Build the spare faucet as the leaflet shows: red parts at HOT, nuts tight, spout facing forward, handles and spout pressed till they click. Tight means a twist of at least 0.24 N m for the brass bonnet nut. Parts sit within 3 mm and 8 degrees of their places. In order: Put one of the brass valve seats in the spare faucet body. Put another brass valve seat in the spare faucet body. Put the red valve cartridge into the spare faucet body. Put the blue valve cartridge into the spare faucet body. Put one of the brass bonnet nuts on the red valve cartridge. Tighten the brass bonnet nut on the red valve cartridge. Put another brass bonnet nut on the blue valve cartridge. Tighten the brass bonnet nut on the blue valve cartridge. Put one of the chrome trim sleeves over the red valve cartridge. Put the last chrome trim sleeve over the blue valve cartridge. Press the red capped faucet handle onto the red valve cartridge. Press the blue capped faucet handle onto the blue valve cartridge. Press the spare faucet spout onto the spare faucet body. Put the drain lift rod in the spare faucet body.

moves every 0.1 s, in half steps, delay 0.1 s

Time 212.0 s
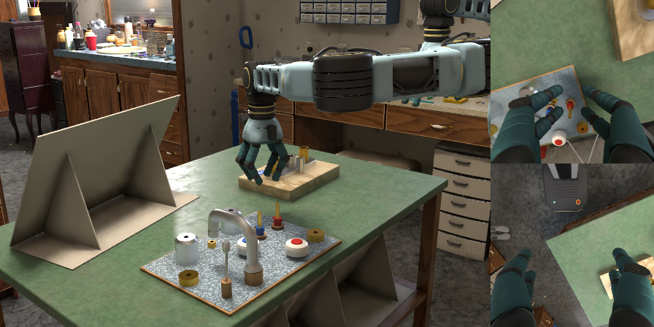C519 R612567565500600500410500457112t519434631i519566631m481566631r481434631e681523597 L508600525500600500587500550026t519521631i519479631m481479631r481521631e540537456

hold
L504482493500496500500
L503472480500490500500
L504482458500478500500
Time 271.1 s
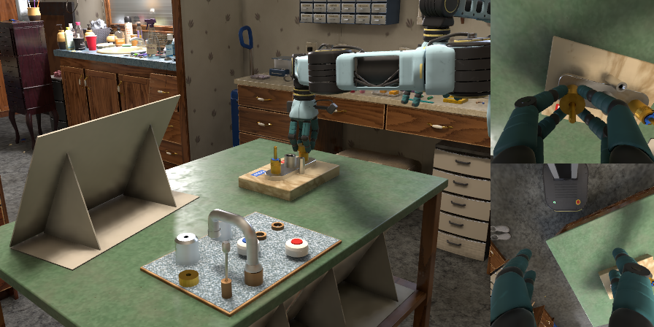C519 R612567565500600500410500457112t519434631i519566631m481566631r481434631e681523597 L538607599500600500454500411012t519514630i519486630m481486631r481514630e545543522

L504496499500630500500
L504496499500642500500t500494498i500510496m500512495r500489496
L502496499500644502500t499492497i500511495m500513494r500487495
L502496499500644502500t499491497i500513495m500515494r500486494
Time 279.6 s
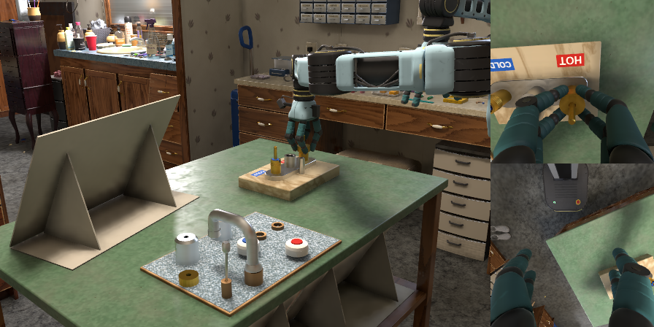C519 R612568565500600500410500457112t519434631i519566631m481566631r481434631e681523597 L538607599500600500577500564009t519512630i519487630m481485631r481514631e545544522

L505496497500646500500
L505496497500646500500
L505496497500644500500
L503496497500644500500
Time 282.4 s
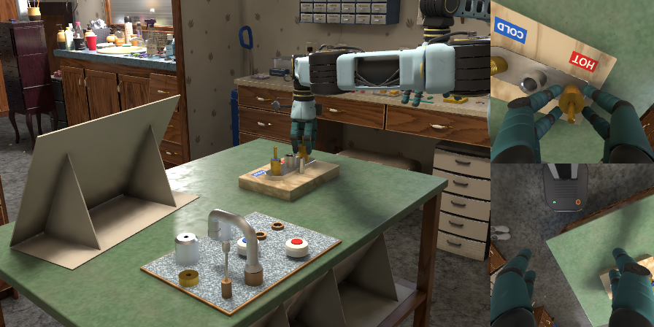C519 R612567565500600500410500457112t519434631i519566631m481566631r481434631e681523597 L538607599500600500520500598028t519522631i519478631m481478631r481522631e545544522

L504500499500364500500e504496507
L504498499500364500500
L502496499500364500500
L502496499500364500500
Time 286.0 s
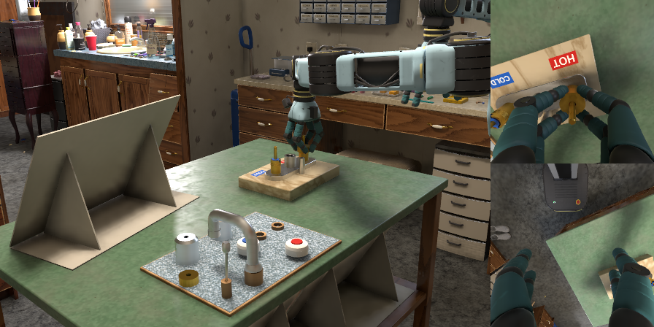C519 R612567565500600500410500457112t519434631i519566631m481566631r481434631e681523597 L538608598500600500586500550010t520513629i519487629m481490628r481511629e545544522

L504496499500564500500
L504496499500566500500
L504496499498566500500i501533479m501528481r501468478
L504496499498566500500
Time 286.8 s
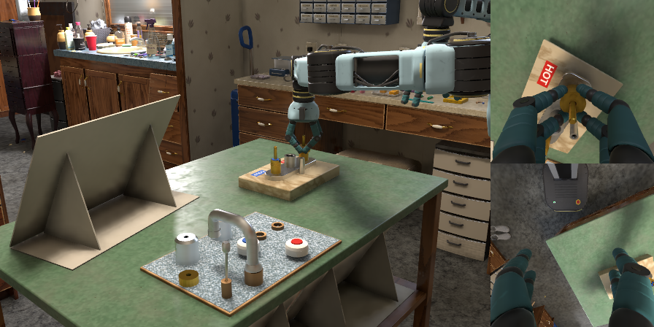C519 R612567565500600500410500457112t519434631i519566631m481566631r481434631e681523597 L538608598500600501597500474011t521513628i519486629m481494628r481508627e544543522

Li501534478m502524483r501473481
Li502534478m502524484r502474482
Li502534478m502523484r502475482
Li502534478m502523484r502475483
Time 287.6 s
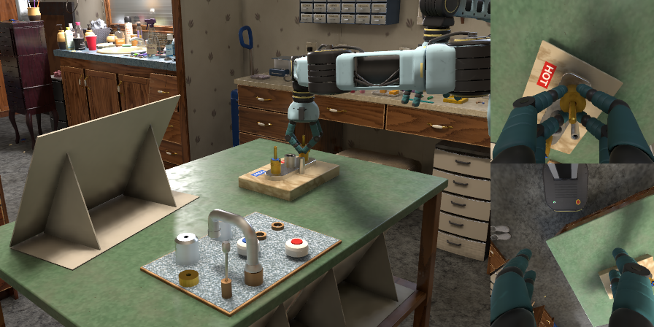C519 R612567565500600500410500457112t519434631i519566631m481566631r481434631e681523597 L538608598500600501597500475011t521513628i519486629m481494627r481507627e544543521

Li502534478m502522485r502475483
Li502535478m502522485r502475483
Li502535478m503522485r502475483
L504498501500502500500i502535477m503522485r503475483
Li503535477m503522485r503475483
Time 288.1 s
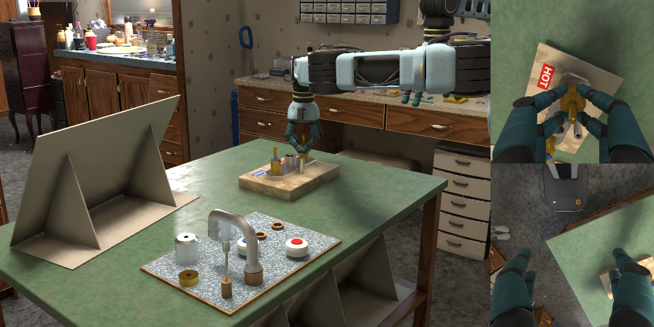C519 R612567565500600500410500457112t519434631i519566631m481566631r481434631e681523597 L538608598500600501595500470011t521513628i519486629m481494627r481507627e545543522

Li503535477m503522485r503475483
L502498499500500500500i503535477m503522485r503475483
Lt496479489i503535477m503522485r503475483
Li503535477m503522485r503475483
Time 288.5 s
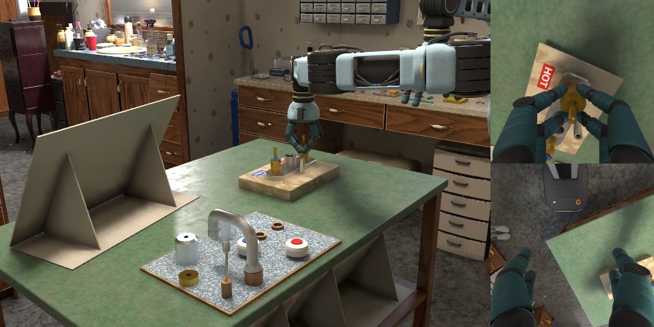C519 R612567565500600500410500457112t519434631i519566631m481566631r481434631e681523597 L538608598500600502596500471011t521513629i519486629m481494627r481507627e544543521

Li503535477m503522485r503475483
L502498499500500500500i503535477m503522486r503475484
Li503535477m503522486r503475484
Li503535477m503522486r503475484
Li503535476m504522485r503475483
Lt497480489i502532480m502520487r502477485
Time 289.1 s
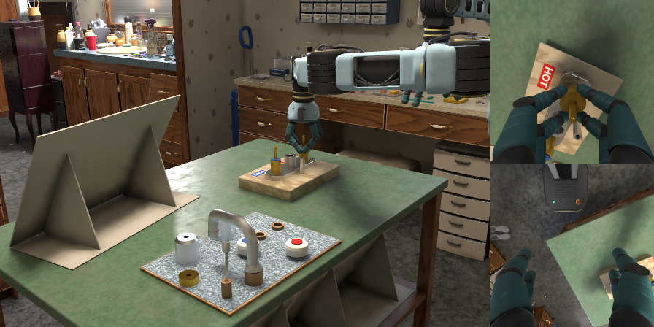C519 R612567565500600500410500457112t519434631i519566631m481566631r481434631e681523597 L538608598501600502596500472011t521513629i519486629m481494627r481507627e544543521

L502498499498496501500t499491496i502516493m502509495r502489494
L504498499498486501500t500501500i500499500m500499500r500501500
L504498501498484501500t500503500i500498500m500497500r500502500
Lt499504500i500496500m500497500r500504500
L504498501t499503500i500497500m500497500
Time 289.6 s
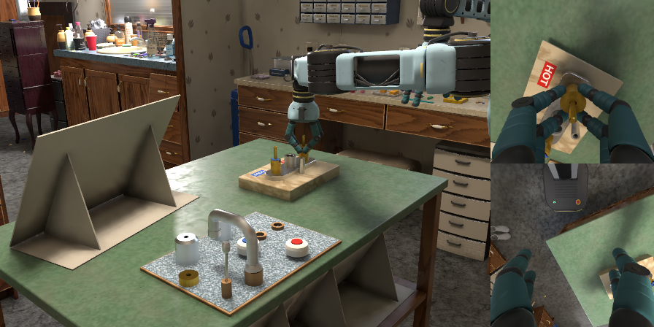C519 R612567565500600500410500457112t519434631i519566631m481566631r481434631e681523597 L538608598500600501598500479018t521517629i519483630m481491628r481509628e544543521

hold
Li500498500r500503501
Li500499500m500498500r500503501
Li500501500r500503501
Lr500503501
Lr500503501
hold
Lm500501500
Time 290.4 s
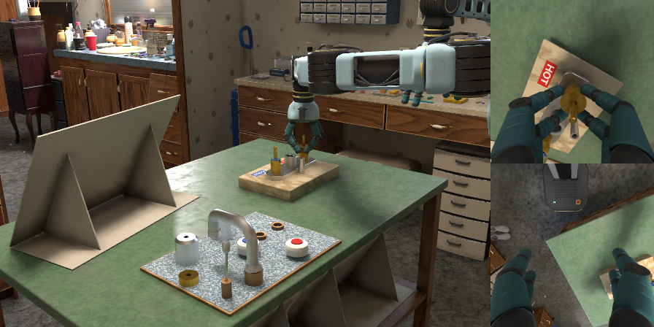C519 R612567565500600500410500457112t519434631i519566631m481566631r481434631e681523597 L538608598500600501598500479022t521519629i519481630m481488628r481513628e544543522

hold
Lm500501499r500502500
hold
L504478499m500502499
L504452499r500499500
L501424496500498500500t500499500
L499408489500496500500m500498500r500501500
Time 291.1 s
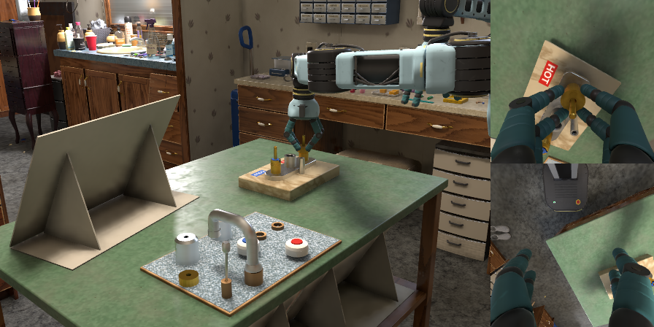C519 R612568565500600500410500457112t519434631i519566631m481566631r481434631e681523597 L538605598500600501598500479021t521519629i519481630m481488628r481515628e544542521

L486414464500488500500t499501501i500498500m500493502r500504501
L470436431500476500500t499504501i500496501m500490503r500507502
L454462396498464500500t499506501i500495501m500489502r500508502
L445482373498456500500t499505501i500495501m500492502r500507502
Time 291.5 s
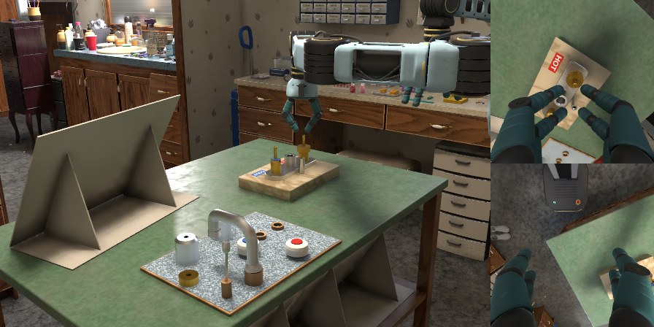C519 R612568565500600500410500457112t519434631i519566631m481566631r481434631e681523597 L535591593499600502599501486024t520520630i519480630m481484629r481518629e541537515

L440492361498450500500
L438496359498450500500
L437498357496450499500
L437498357496450499500m500499500
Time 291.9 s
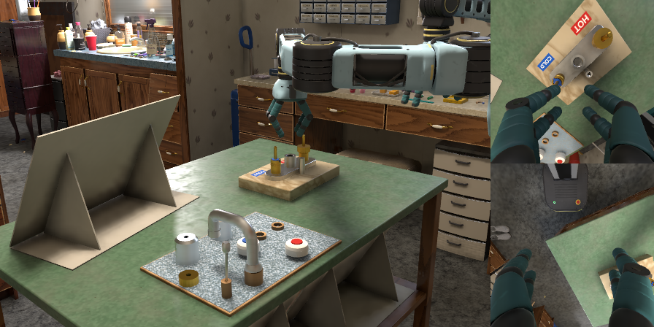C519 R612567565500600500410500457112t519434631i519566631m481566631r481434631e681523597 L525588570499600502599501514033t519524631i519475631m481476631r481524631e534536493

L437498357498450500500
L439498357498448500500
L439498357498448500500
L437498357499450498500
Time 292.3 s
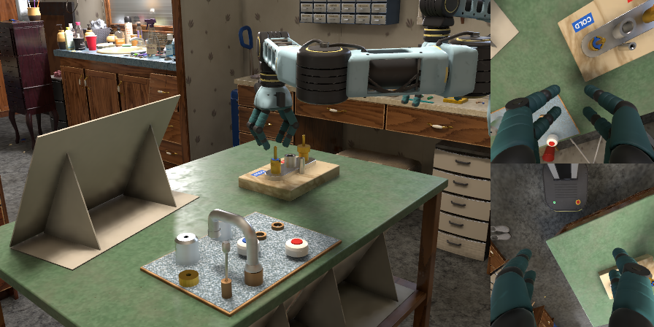C519 R612567565500600500410500457112t519434631i519566631m481566631r481434631e681523597 L513588545499600501590500543033t519524631i519475631m481475631r481524631e535537471

L437498357498450500500
L437498357498450500500
L439498357498450500500e534504428
L438498359498450500500e533506440
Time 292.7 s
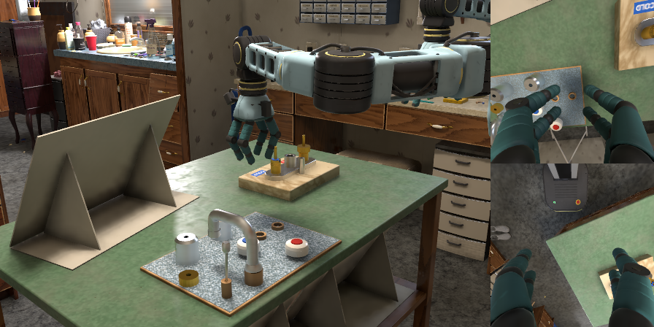C519 R612567565500600500410500457112t519434631i519566631m481566631r481434631e681523597 L500588517500600501570500571033t519524631i519475631m481475631r481524631e542537450

L438498359498450500500e529506449
L438496359498450501500e527502459
L438498359498450501500e522500468
L439498357498450501500e515500479
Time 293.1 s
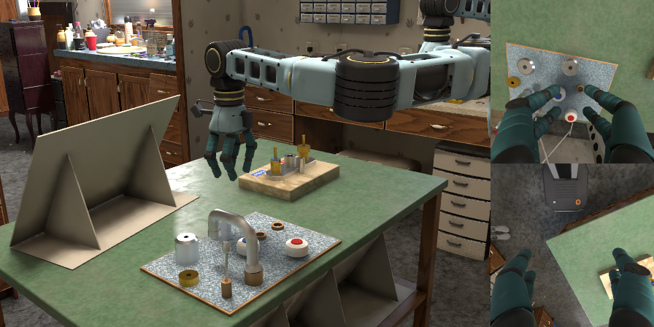C519 R612567565500600500410500457112t519434631i519566631m481566631r481434631e681523597 L490587496500600501549499587033t519525631i519475631m481475631r481524631e547537444

L438498359498450501500e509500488
L438498359498450501500e500500500
L443514373498454501500e494500507
L453538391498462501500e488502516
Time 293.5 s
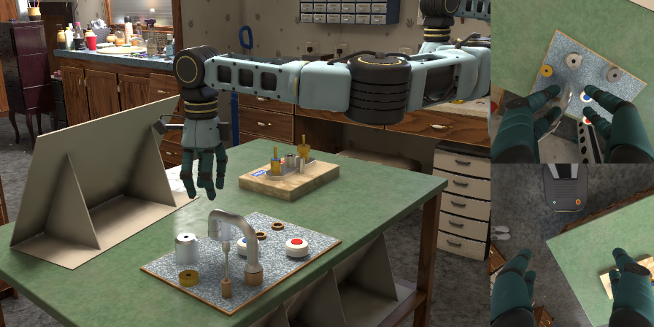C519 R612567565500600500410500457112t519434631i519566631m481566631r481434631e681523597 L479587471500600500520500598033t519525631i519475631m481475631r481524631e549538441

Re494502499 L467572424498474501500e488508516
L484602457e485512517
L494612482e490514516
L500606494
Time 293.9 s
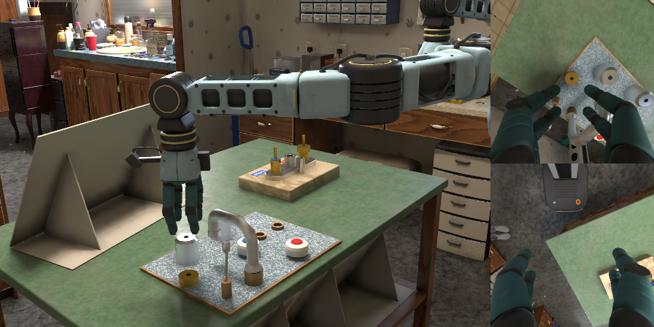C519 R612567565500600500410500457112t519434631i519566631m481566631r481434631e681523597 L472598456501600500502500600033t519525631i519475631m481475631r481524631e547539443

L503580497
L502552499
L504528499500498502500
L504512501
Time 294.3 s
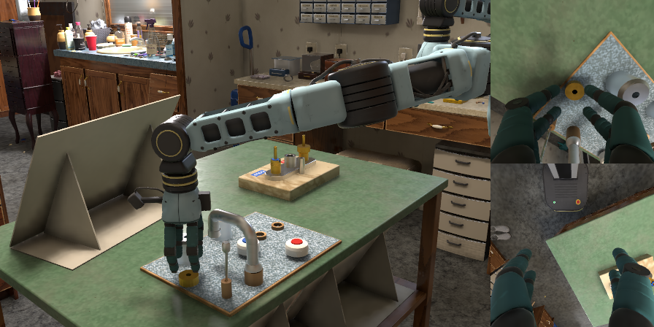C519 R612567565500600500410500457112t519434631i519566631m481566631r481434631e681523597 L472615455501600499502501600033t519525631i519475631m481475631r481524631e545540446

hold
hold
hold
L504514501
L503528503
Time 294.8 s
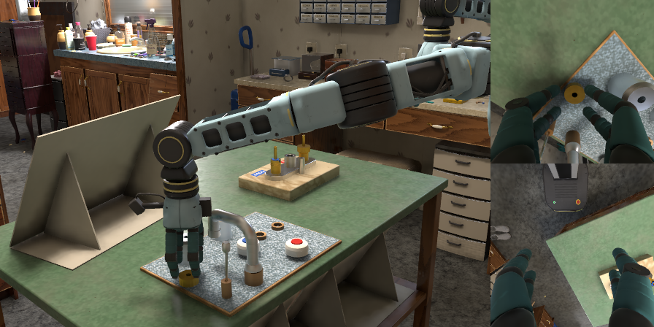C519 R612567565500600500410500457112t519434631i519566631m481566631r481434631e681523597 L472616455500600499501501600033t519525631i519475631m481475631r481524631e545541446

L503532505
L503526503t500495500i500505500m500506500r500494500
L503516503t500489500i500511500m500512500r500488500
L504508499t500489500i500511500m500512500
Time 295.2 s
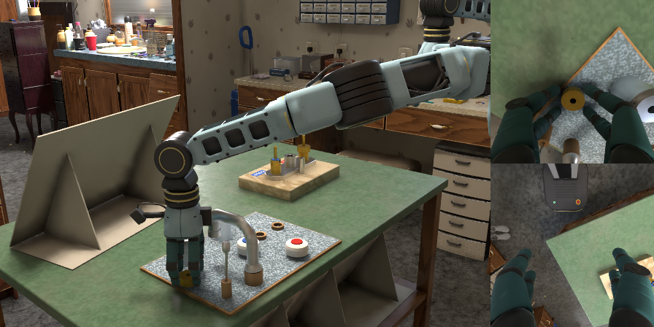C519 R612567565500600500410500457112t519434631i519566631m481566631r481434631e681523597 L472622456500600499501501600028t519522631i519477631m481478631r481522631e544541448

Lt500499499i500503499m500503499r500497499
L504498499502502500500t500498499i500505498m500505498r500494498
Lt500496498i500509496m500509496r500490496
Lt500496499i500506498m500507497r500493497
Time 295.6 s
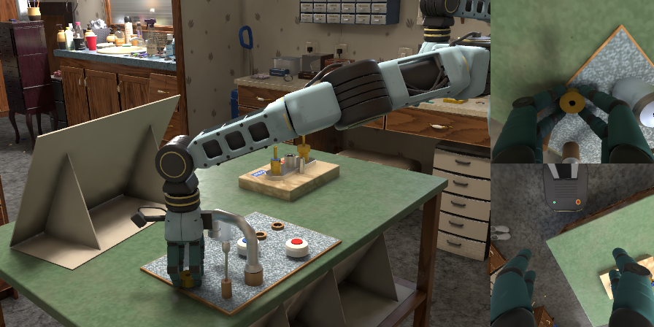C519 R612567565500600500410500457112t519434631i519566631m481566631r481434631e681523597 L472623456500600500502500600016t519516630i519484630m481485630r481515631e544541449

Lm500505498
hold
hold
hold
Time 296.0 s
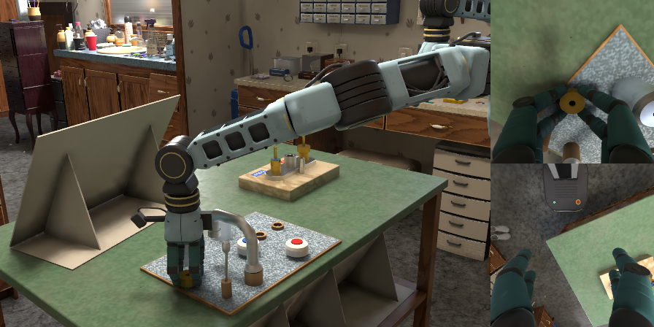C519 R612567565500600500410500457112t519434631i519566631m481566631r481434631e681523597 L472623456500600500502500600014t519515630i519485630m481485630r481515630e544541448

Lm500505498
L504496501i500506498r500493498
Lm500506498
hold
Lt499497499
Li500507498r500492497
L504480499t500496499m500507498
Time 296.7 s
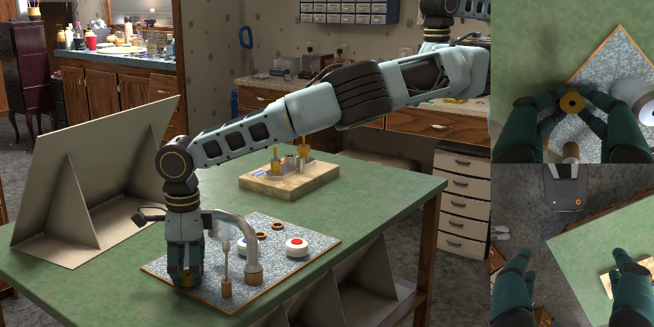C519 R612567565500600500410500457112t519434631i519566631m481566631r481434631e681523597 L472623456500600500502500600014t519515630i519485630m481486630r481515630e544541448

L504450499t500496498
L504412499i500507497m500507497r500491497
L504376499t500495498i500508497m500508497r500491496e521490472
L505358503500496500500r500490496e518490478
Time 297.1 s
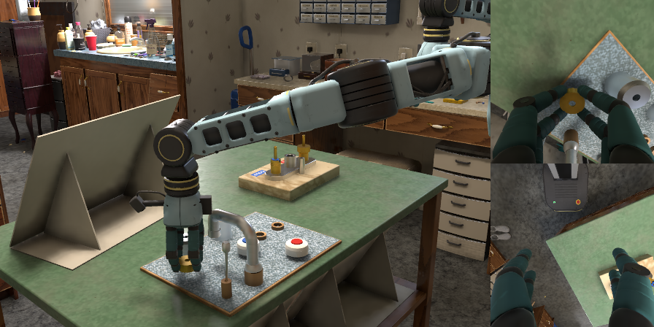C519 R612567565500600500410500457112t519434631i519566631m481566631r481434631e681523597 L472613456500600500502500600014t519515630i519485630m481486630r481515630e546540446

L509362513500490500500e507490487
L520388542498472500500i500509497
L534424580498446500500
L548456615500422500500
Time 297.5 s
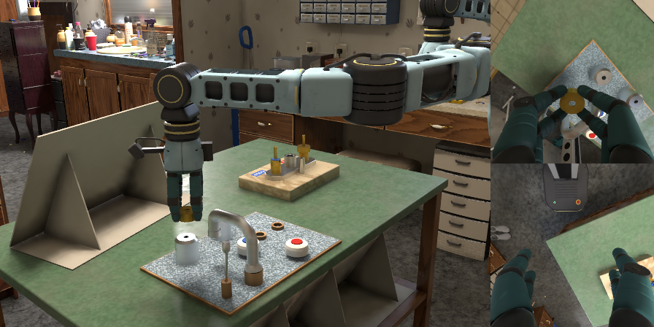C519 R612567565500600500410500457112t519434631i519566631m481566631r481434631e681523597 L474590463499600500487500599013t519514629i519485630m481486630r481514630e549538441

L557480636500406498500
L562494647500400498500
L563500652502398499500e474502531
L563502652502398500500e469504542
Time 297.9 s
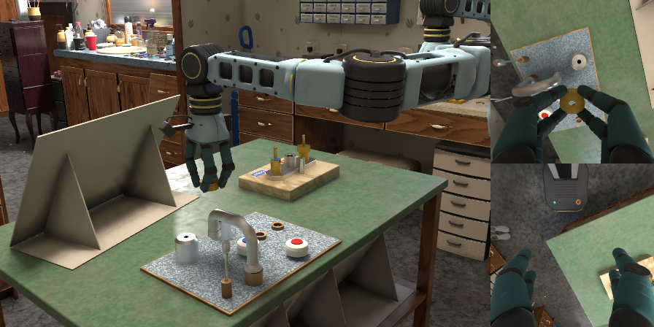C519 R612567565500600500410500457112t519434631i519566631m481566631r481434631e681523597 L483587484499600499440500580013t519514629i519485630m481486630r481514630e548537442

L563500652502396499500
L563500652502396499500
L565500652502396499500
L565502652502398500500
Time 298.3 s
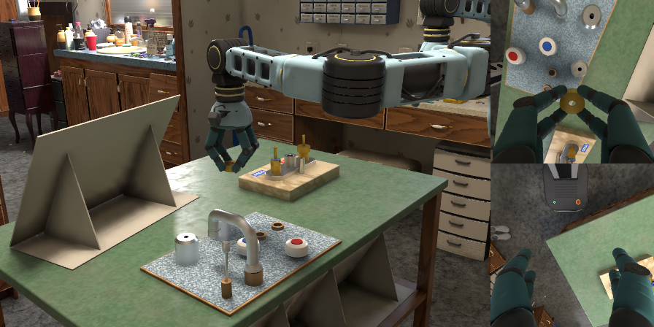C519 R612567565500600500410500457112t519434631i519566631m481566631r481434631e681524597 L493588511499600499404500529013t519514629i519485630m481486630r481514630e543537450

L563502652502398500500
L563500652502398500500e466496605
Re498498500 L563500652502398500500e472492613
L563500652502398500500
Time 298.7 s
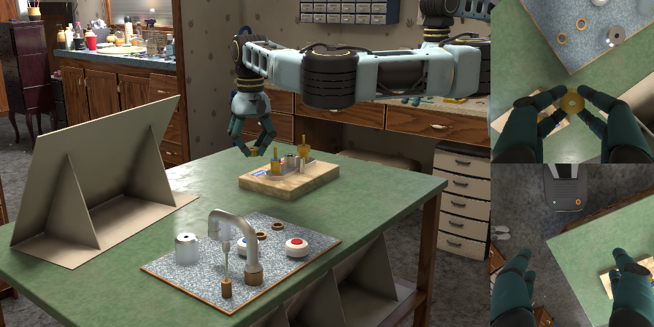C519 R612567565500600500410500457112t519434631i519566631m481566631r481434631e681523597 L503588538500600499405499467013t519514629i519485630m481486630r481514630e536537466

L564500650502398500500
L560504641502404500500
L554510623502416500500
L541518593504436501500
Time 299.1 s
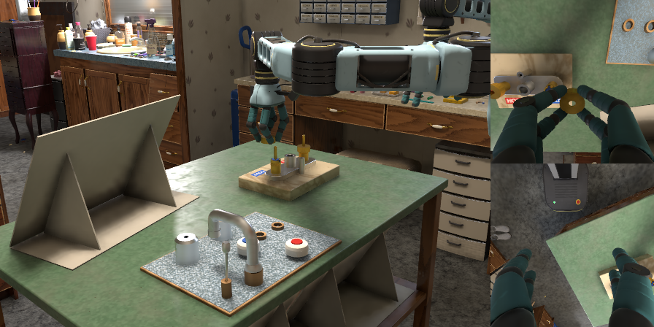C519 R612568565500600500410500457112t519434631i519566631m481566631r481434631e681523597 L513589563500600498441499419013t519514629i519485630m481486630r481514630e533536487

L527526556504462501500
L514526526502482500500
L506516508502494500500
hold
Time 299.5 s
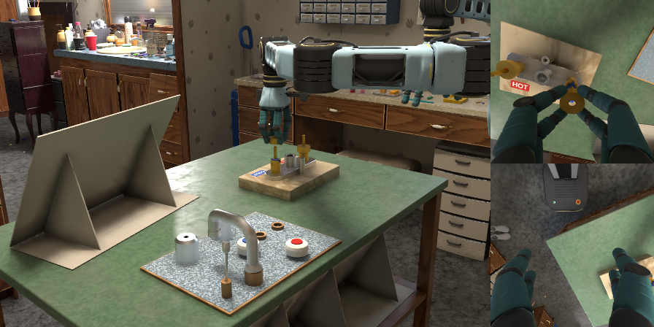C519 R612567565500600500410500457112t519434631i519566631m481566631r481434631e681523597 L517594573500600499461499408013t519514629i519485630m481486630r481514630e535538499

hold
hold
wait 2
L502500499
hold
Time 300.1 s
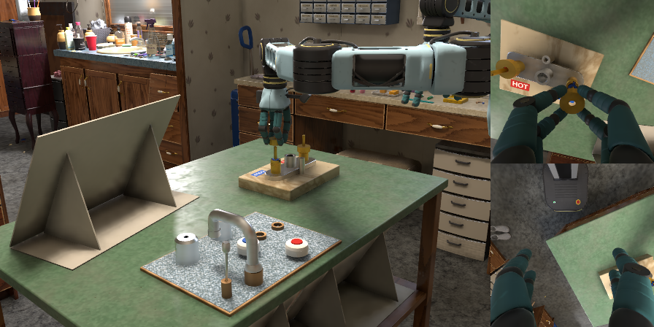C519 R612567565500600500410500457112t519434631i519566631m481566631r481434631e681523597 L517594574500600500461500408013t519514629i519485630m481486630r481514630e535538499

hold
hold
L503508497
L501518496
L501522496
